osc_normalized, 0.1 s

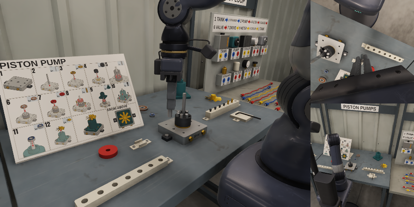R 319 163 174, 0 1 -100, -62 78 1, 10. Base. Camera -19 519 352, 70 -62 -34, -66 -75 1

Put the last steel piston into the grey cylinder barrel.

[0.035, -0.152, 0.046, 0.000, 0.000, 0.000, 1.00, 0.000, 0.000, 0.000]
